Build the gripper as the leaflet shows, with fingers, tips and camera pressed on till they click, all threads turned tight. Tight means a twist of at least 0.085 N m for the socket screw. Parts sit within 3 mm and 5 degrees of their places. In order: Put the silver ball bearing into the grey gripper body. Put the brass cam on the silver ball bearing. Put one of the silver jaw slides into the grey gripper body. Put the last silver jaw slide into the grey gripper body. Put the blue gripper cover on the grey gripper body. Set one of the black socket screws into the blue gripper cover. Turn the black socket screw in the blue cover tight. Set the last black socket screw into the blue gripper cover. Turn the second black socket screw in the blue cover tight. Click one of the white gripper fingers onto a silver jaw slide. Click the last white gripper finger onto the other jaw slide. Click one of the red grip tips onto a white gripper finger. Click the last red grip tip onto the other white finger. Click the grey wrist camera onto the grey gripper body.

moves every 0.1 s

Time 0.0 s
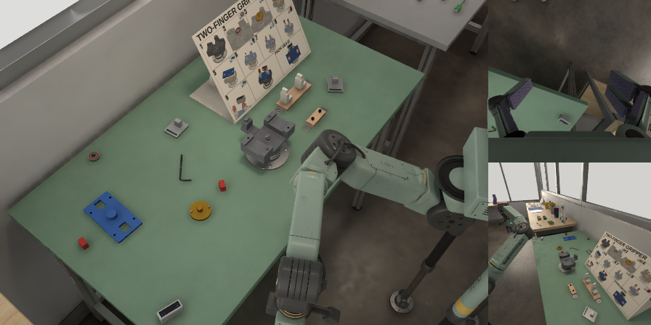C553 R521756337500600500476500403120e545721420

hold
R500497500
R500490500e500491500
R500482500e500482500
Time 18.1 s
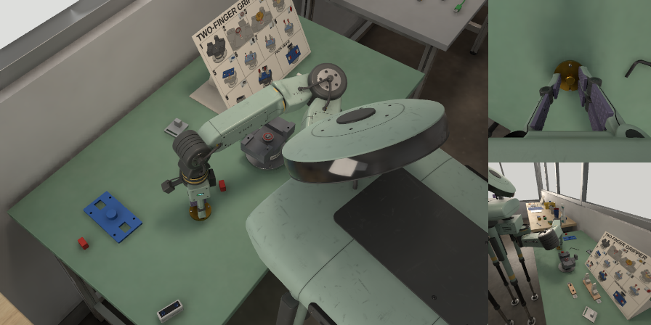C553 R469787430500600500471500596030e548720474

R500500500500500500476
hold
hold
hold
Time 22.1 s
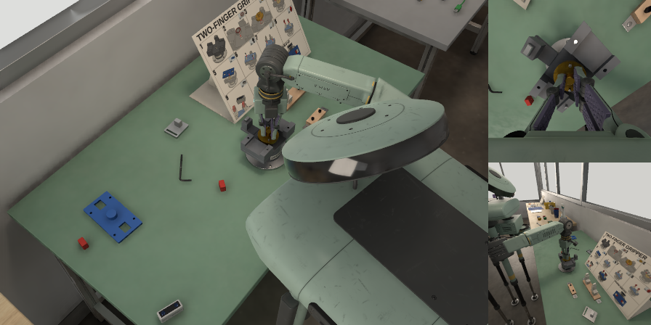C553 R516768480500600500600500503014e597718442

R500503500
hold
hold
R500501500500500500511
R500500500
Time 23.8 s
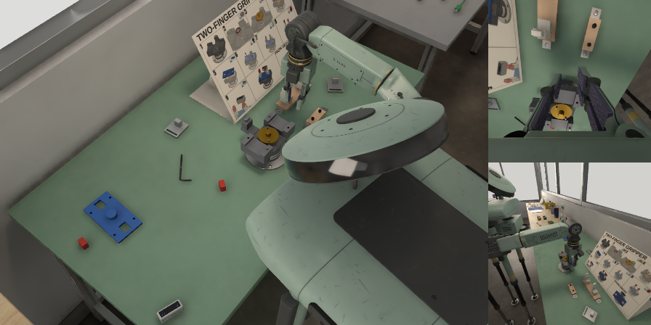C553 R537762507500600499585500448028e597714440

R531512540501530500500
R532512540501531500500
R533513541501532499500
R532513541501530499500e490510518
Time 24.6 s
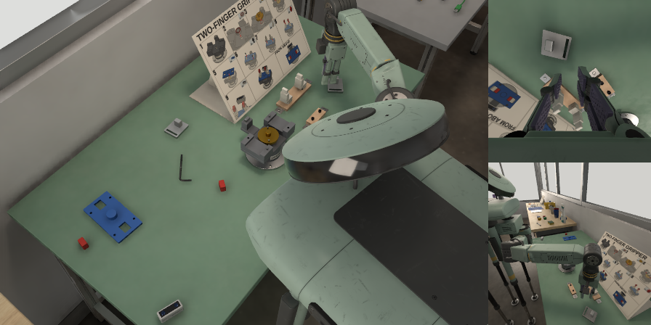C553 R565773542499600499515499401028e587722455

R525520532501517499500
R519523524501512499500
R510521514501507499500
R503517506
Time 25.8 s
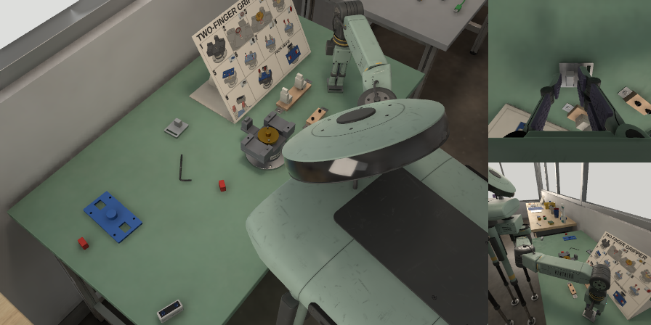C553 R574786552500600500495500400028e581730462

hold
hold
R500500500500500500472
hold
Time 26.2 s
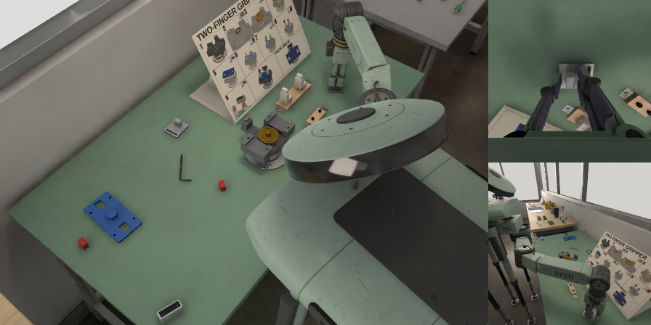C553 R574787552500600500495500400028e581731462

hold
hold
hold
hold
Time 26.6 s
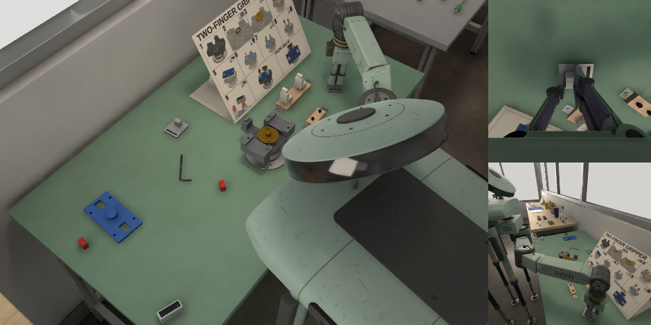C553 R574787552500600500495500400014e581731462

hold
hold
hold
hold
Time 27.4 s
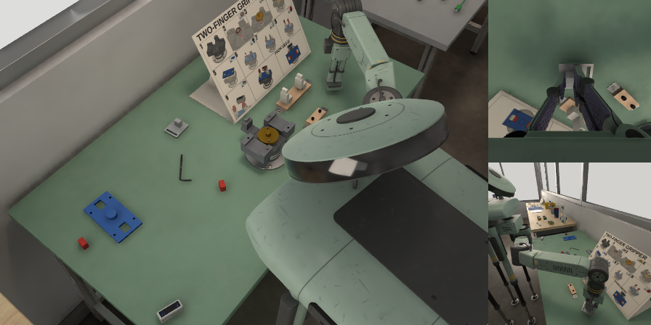C553 R570779548500600501507501400013e583727460

R475478469500477500500
R471480463499471500500
R469481460499467500500
R469482460499464501500
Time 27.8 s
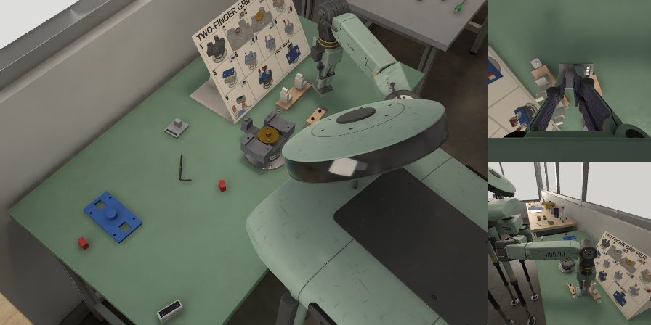C553 R557770532501600502550501414013e591719450

R469483460498462501500
R469484461498461500500
R469484462499460500500
R470484463499460500500
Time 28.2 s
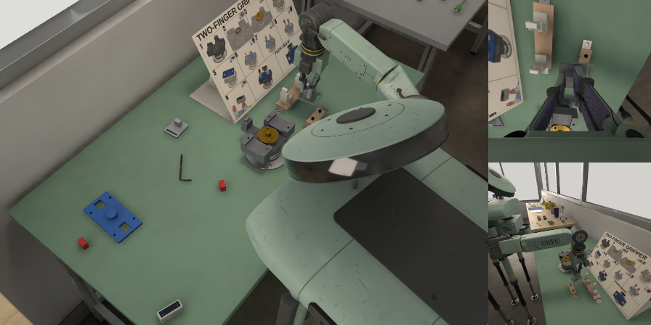C553 R544763515501600501590500456013e596716443

R471484463499460501500e505502495
R471484463499461501500e504504497
R469486461499460500500
R468489460499460500500
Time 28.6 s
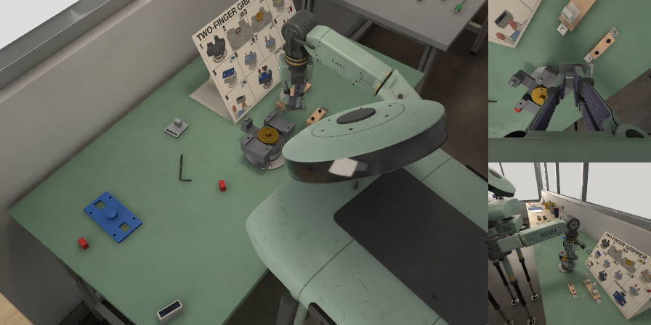C553 R533758501500600501600499507013e597716440

R466493459499461500500
R467497458498464500500
R466500458499467500500
R468502460499471500500
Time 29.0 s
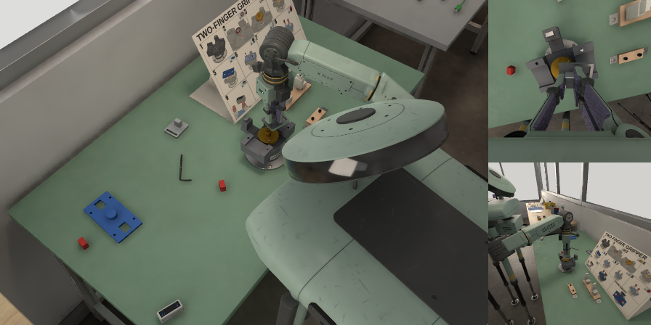C553 R517756481501600501579498562013e596718443

R472506465499476500500
R477511471499482501500
R485513482499489501500
R492512492499495501500
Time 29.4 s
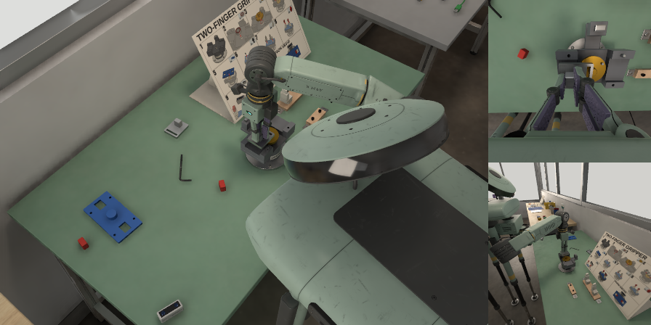C553 R509760471501600501563499578013e593720448

R497508497499498501500
R499503499
R500500500500500500500
hold
R500500500499500499500
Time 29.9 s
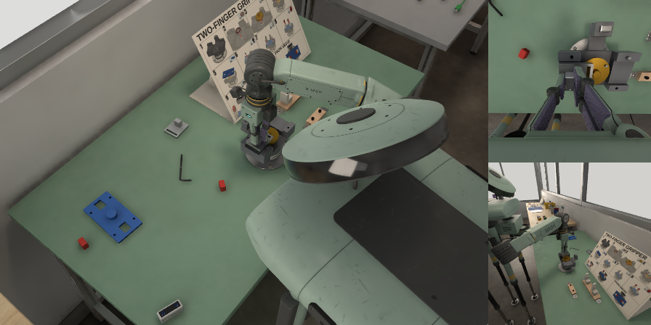C553 R508762470500600500561500579013e593721448

R500501501497500496500
R500502502496500494500
R499503502497500495500
R500504501
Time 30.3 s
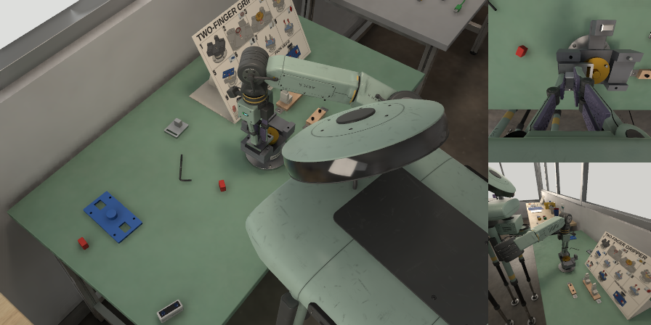C553 R508763471507600495561500579013e590719451

R499503500
R499501500501500501500
R500501500503500504500
R501502499504500506500
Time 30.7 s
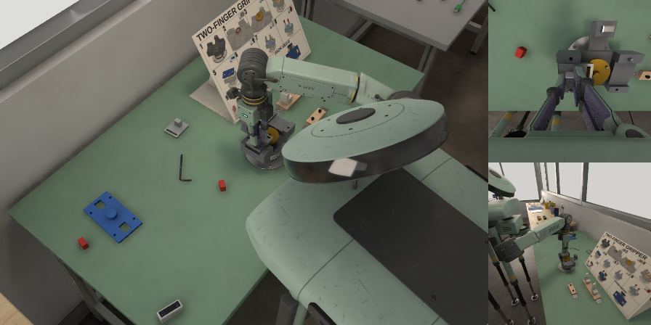C553 R508764471505600497561499579013e591720450

R501502499503500505500
R501504499
R501504500
R500504500
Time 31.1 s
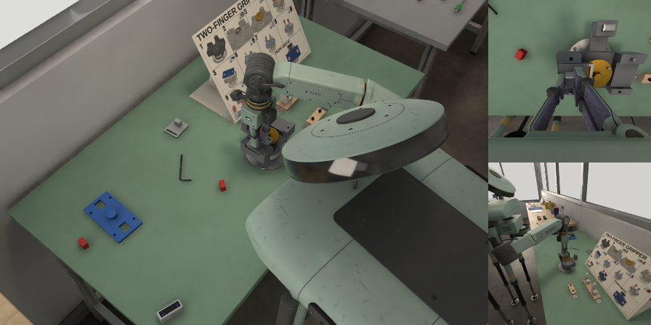C553 R508766470500600500561500579013e594723449

R500502500
hold
R500502500
hold
R500502500500500500510
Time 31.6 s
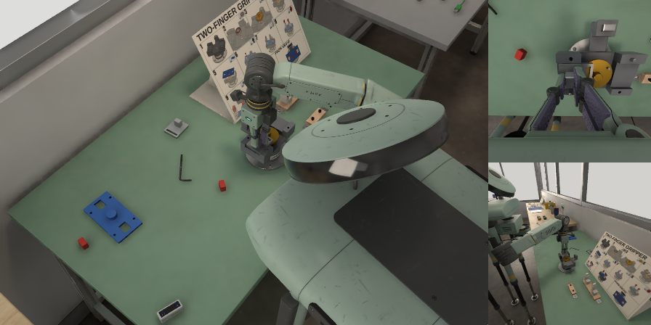C553 R508766470500600500561500579013e594723449

R500501500
R500500500
hold
R500498500
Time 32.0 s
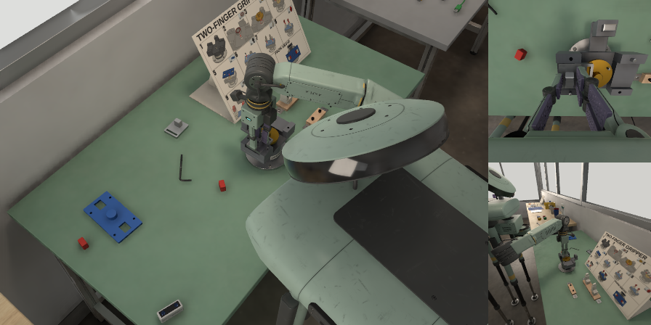C553 R508766470500600500561500579023e594723449

R500492500
R499483500
R496474502
R491470505
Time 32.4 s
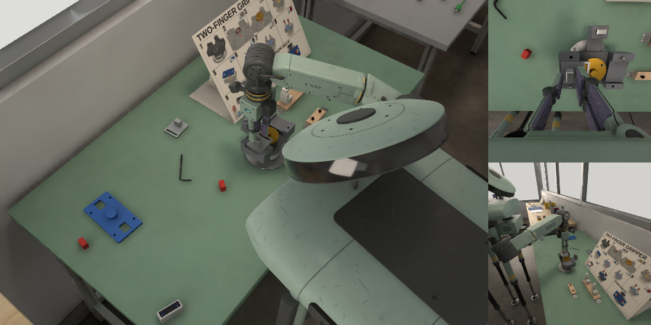C553 R507757471500600500561500579023e592719449

R478484513500499500500
R465501521500499500505
R459513525500499499500
R458516525
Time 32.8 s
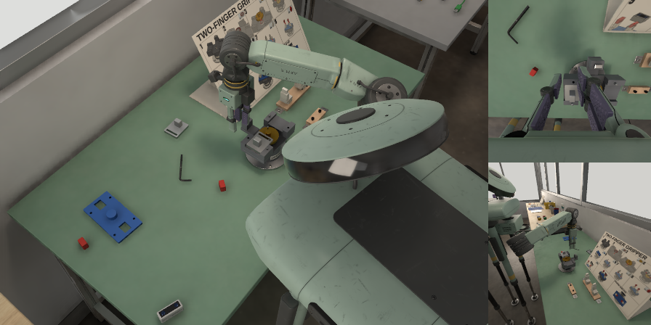C553 R492758480501600499560500580028e580715458

R458517525501498500500
R459518525501498501500
R458519525501498501500
R459518524
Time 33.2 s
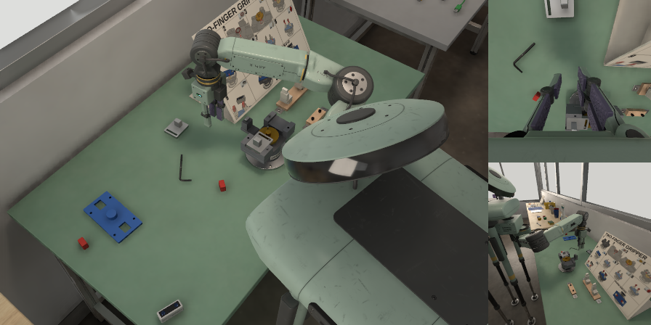C553 R474765491501600499558500581028e562717468

R458519525501498501500
R459519525
R461520523501499501500
R463522522501499501500
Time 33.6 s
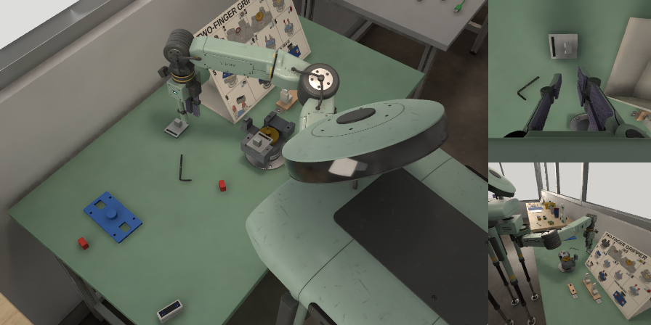C553 R456773501501600499556500583028e544721475

R470525518501499500500
R479525513501499500500
R489521507
R496516502
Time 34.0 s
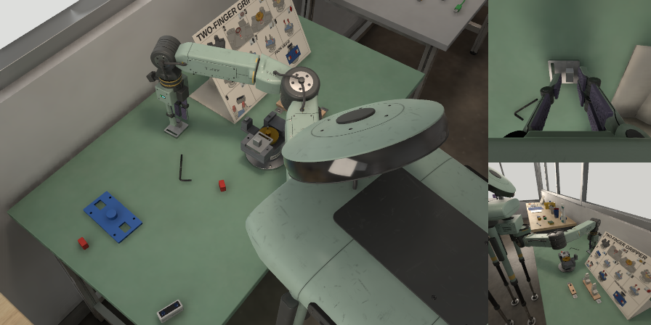C553 R449783506501600499556500583028e534727478

R500509500
R500504500
hold
hold
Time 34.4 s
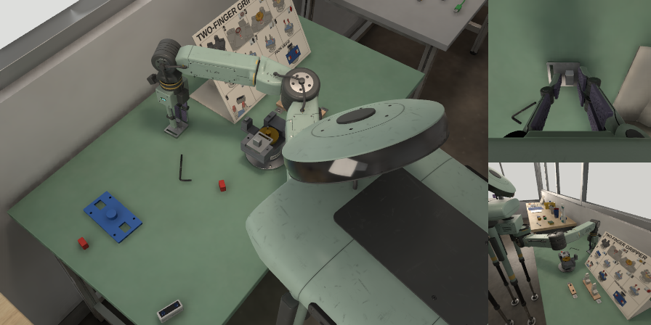C553 R449785506501600500556500583028e534728478

R500502500
R500505500500500501500
R500506500
R500505500
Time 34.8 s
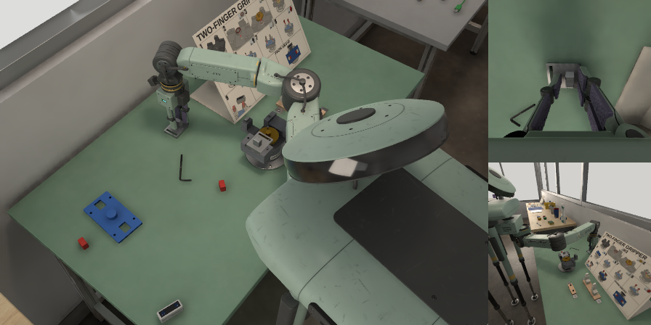C553 R449786506500600500556500583028e535729478

hold
hold
R500500500500500500472
hold
hold
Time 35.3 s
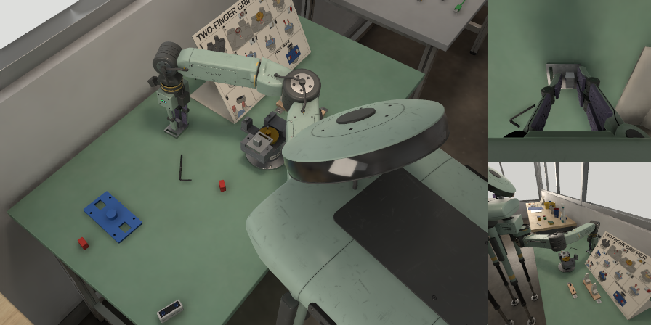C553 R449787506500600500556500583026e535729478

hold
hold
hold
hold
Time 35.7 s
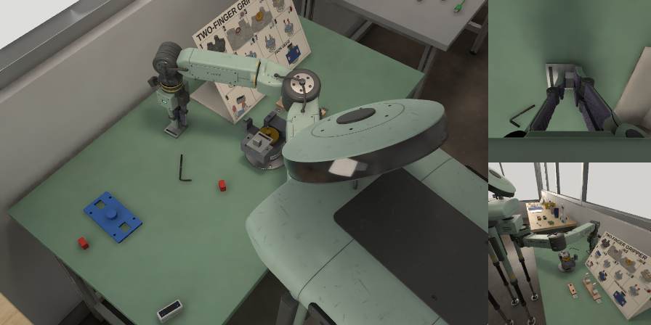C553 R449787506500600500556500583014e535729478

hold
hold
hold
R502492500
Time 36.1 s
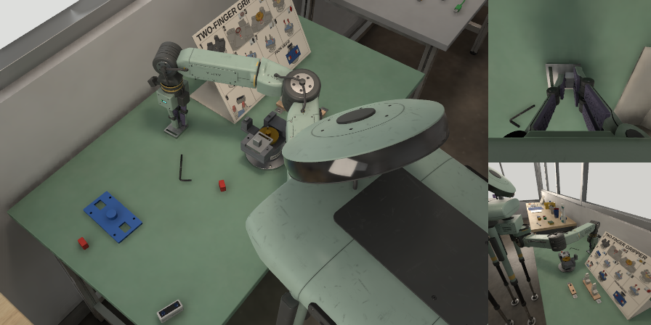C553 R449787506500600500556500583013e535729478

R505483499
R514476497
R523473495500501500500
R532472493
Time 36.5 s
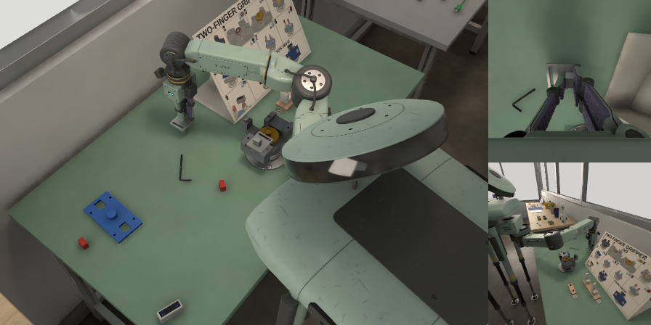C553 R454778505499600501556500583013e540724476

R539472492499501499500
R543472492499501499500e538490488
R543474491499502500500
R544474491
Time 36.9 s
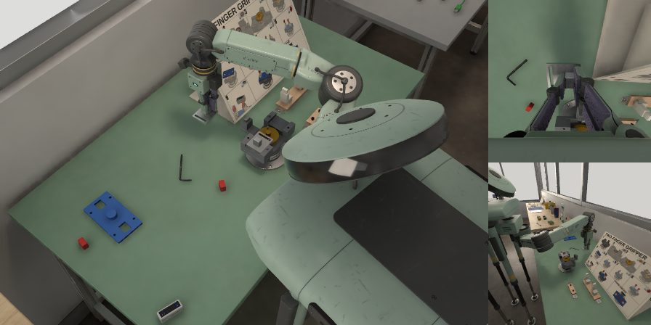C553 R475764500499600501558500581013e557719471

R544475491499501499500
R545480491499502499500
R548485491
R549492490499501500500
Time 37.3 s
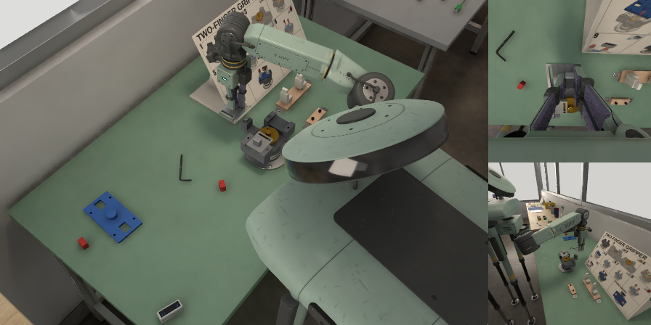C553 R492757497500600500560500580013e573716462

R550497490
R550501490500501499500
R549503491500502499500
R542507492
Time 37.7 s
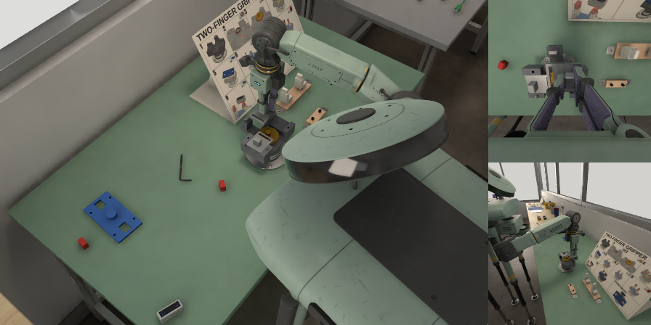C553 R516757492500600501562499579013e591719450

R533511493
R520514496
R510513499
R504508500
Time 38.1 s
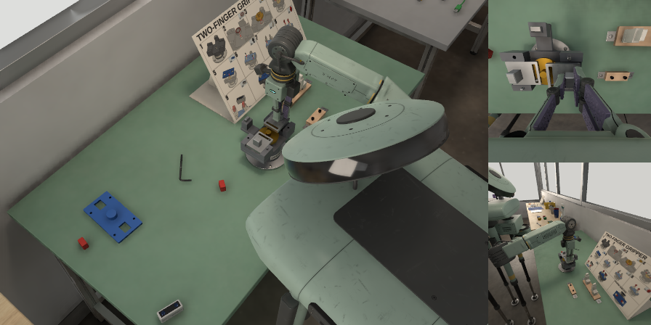C553 R524762491500600500562500579013e598723444

hold
hold
R499500500499500499500
R499501500497500497500
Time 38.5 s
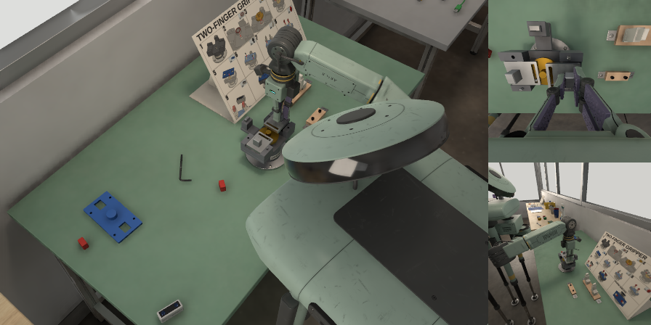C553 R524763491501600499561500579013e598723444

R500502501495501494500
R500503501
R499503500499500499500
R500502500
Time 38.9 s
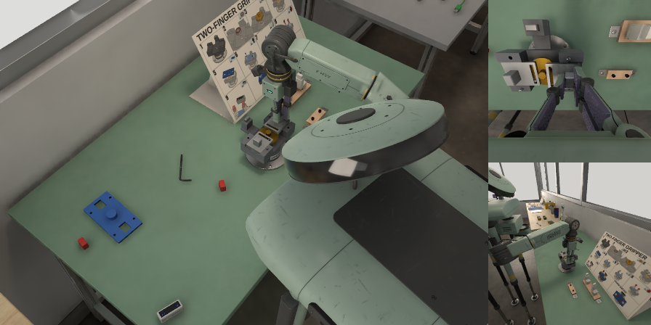C553 R524764491506600495562500578013e595722447

R499501501
R500502501503500503500
R501502499505500506500
R501503499504500505500
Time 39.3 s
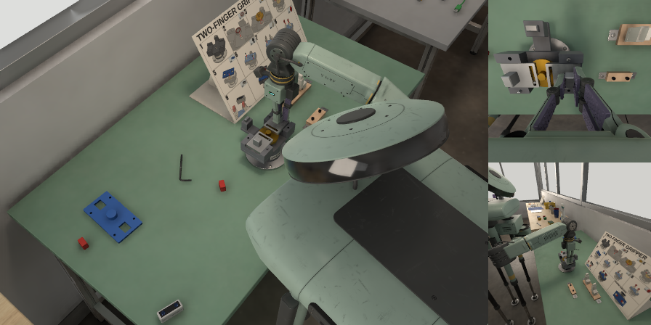C553 R524765491501600499562500579013e598724445

R501504500
R500504500
R500503500
R500502499
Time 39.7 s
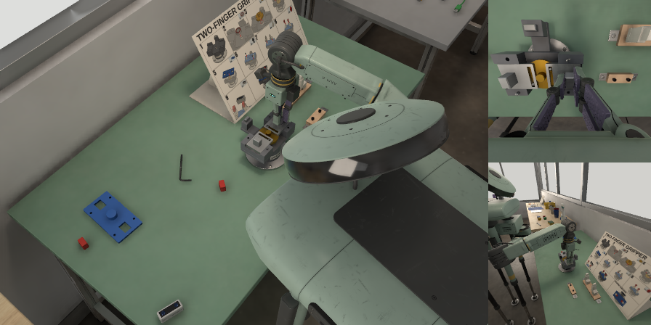C553 R524766491500600500562500579013e599725444

hold
hold
R500501500500500500510
R500500500
hold
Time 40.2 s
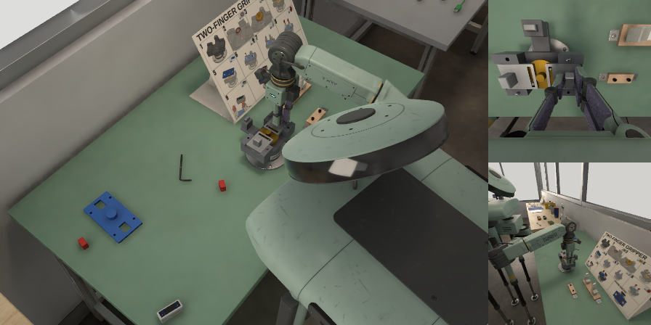C553 R524766491500600500562500579022e599725444

R500498500
R500490500
R498481499
R491475495
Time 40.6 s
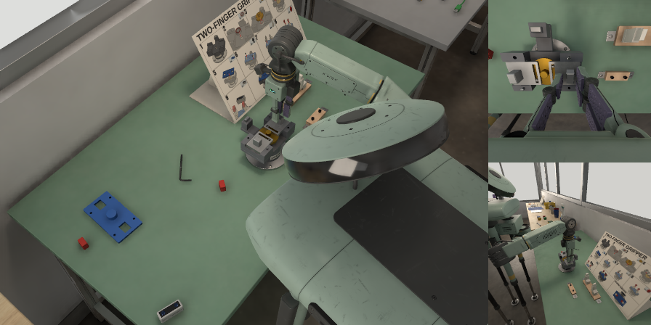C553 R523761490500600500562500578023e598723444

R482474489
R468482482
R457494476499500500518
R453502473
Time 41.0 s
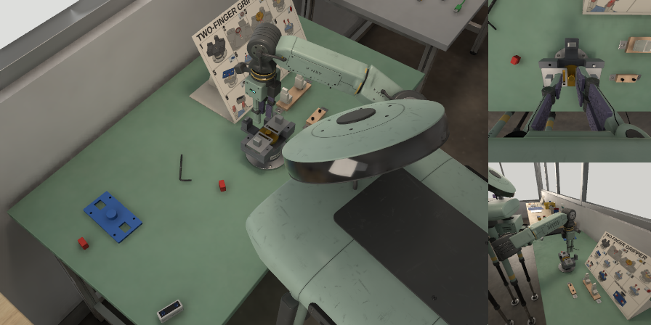C553 R508754482500600500562500579028e591716448

R453505473
R453507473
R454509473e468499524
R454511474e465507528
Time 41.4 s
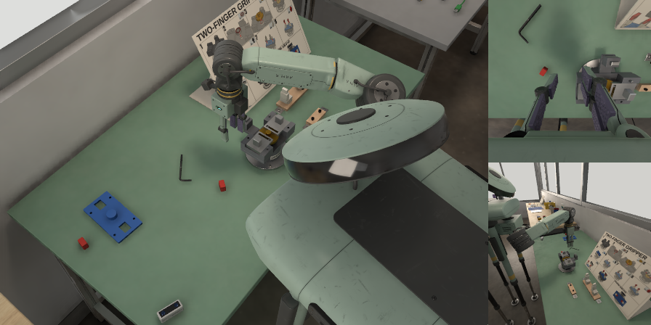C553 R487758470501600500562500579041e578712457

R453513474500500501500e461502524
R454513474e458503523
R455512473e455509524
R455513474e453504518
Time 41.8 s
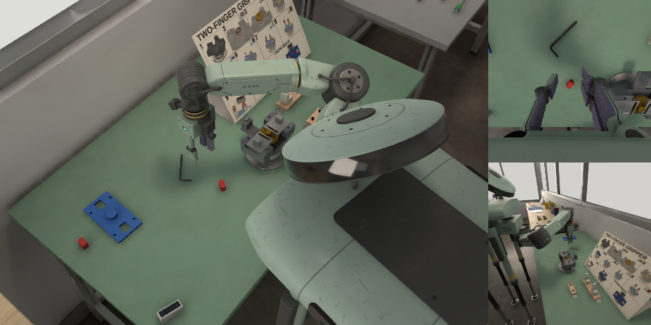C553 R467763458501600500562500579041e559714468

R453513474e449507517
R454512474e447512515
R453512473e446508510
R454513474
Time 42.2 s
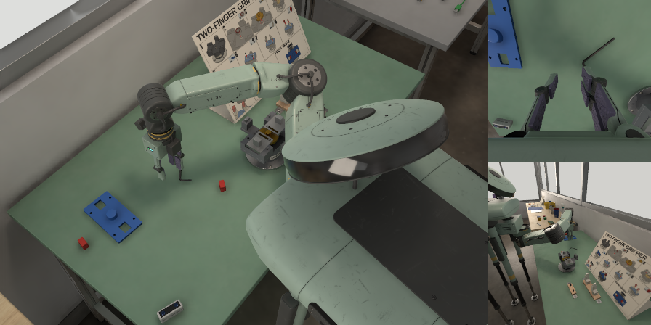C553 R447769447501600500562500579041e535717474

R454512474
R454512474
R454512474e448511495
R454513474e446521495
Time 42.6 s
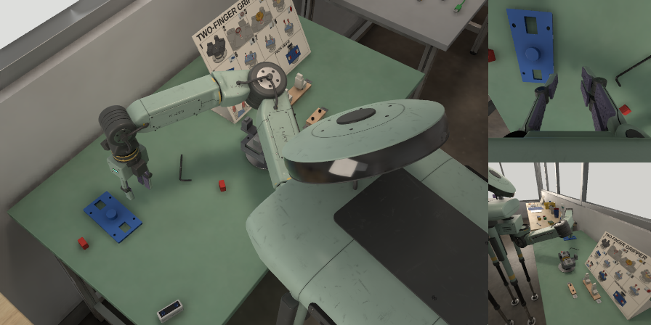C553 R426774435501600500562500579041e511718472

R456515476e451517491
R462518479
R470519484
R482517491
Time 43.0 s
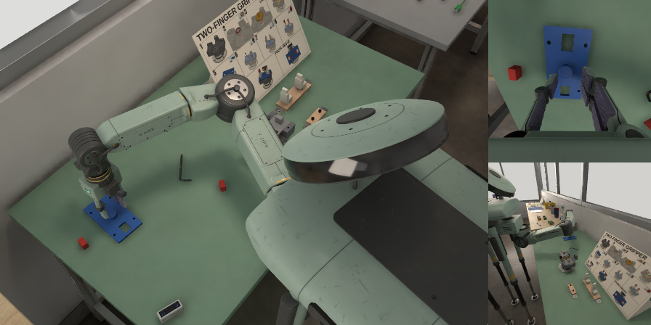C553 R411782426501600500562500579041e492724468

R491515496
R497509499
hold
hold
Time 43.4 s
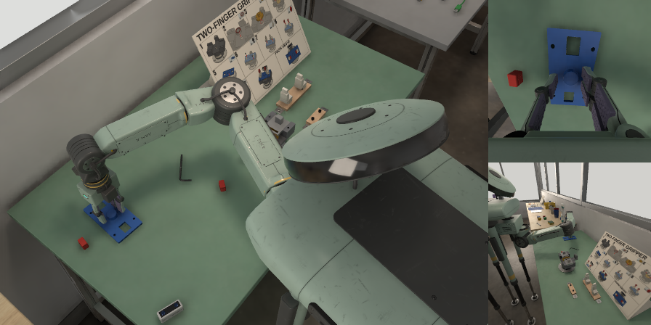C553 R410785425500600500562500578041e490726467

hold
R500502501
R500505501
R501506501
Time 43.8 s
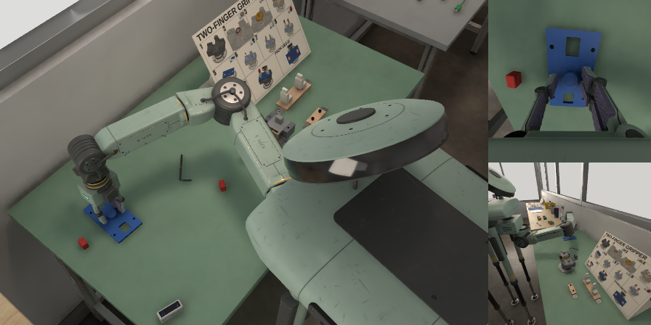C553 R410786426500600500562500579041e490726468

R501505500
hold
hold
R500500500500500500473
hold
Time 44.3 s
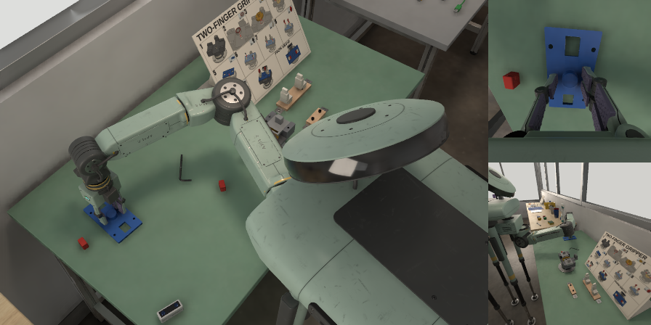C553 R410788426500600500562500579041e490727468

hold
hold
hold
hold
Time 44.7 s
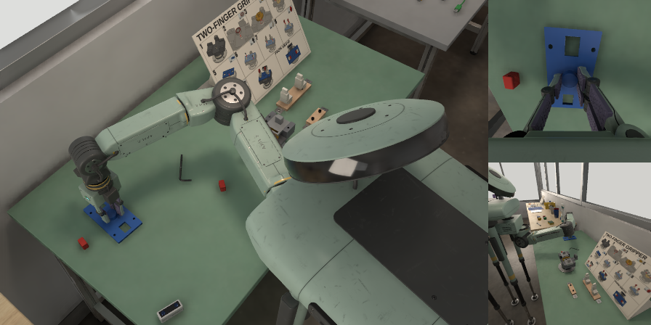C553 R410788426500600500562500579026e490727468

hold
hold
hold
hold
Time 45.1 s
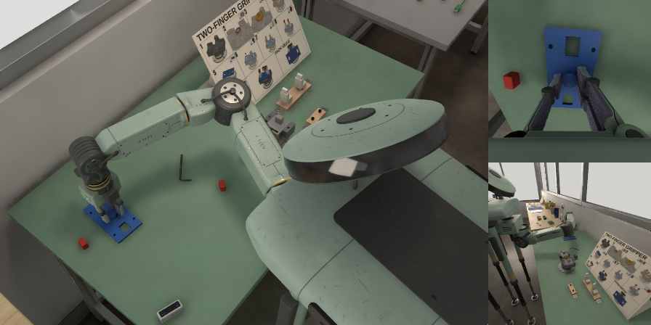C553 R410788426500600500562500579026e490727468

R502492501500499500500
R506483503500497500500
R515477509500494500500
R526477514500491500500
